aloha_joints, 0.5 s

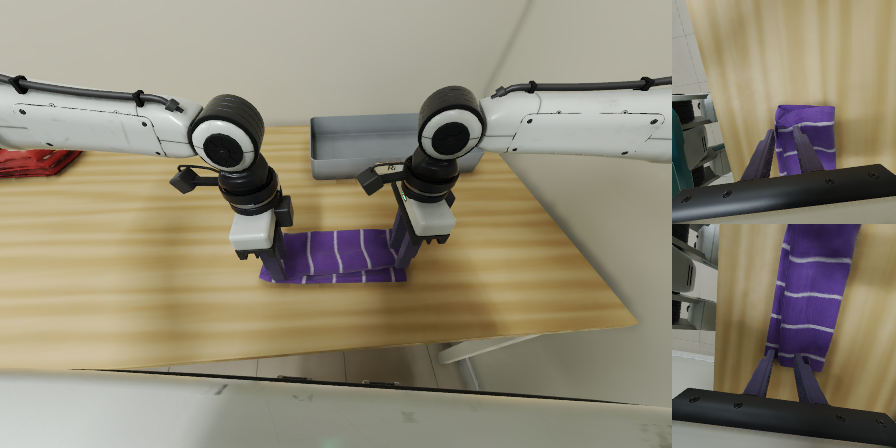R joints 99 34 -99 114 98 -84 -18, 377 -108 44, -5 -1 -100, 99 13 -5, 35. L joints 102 38 -102 122 99 -81 0, 340 122 45, -7 -1 -100, 99 13 -7, 34. Torso joints 275. Base. Head 3 53. Camera 144 4 436, 60 3 -80, 5 -100 0
[1.781, 0.663, -1.787, 2.136, 1.736, -1.407, -0.007, 0.26, 1.724, 0.587, -1.733, 1.989, 1.706, -1.464, -0.321, 0.27, 0.275, 0.000, 0.000, 0.000, 0.052, 0.921]

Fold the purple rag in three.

[1.768, 0.551, -1.792, 2.078, 1.724, -1.381, 0.046, 0.26, 1.711, 0.587, -1.742, 1.990, 1.690, -1.454, -0.319, 0.27, 0.275, 0.000, 0.000, 0.000, 0.053, 0.919]
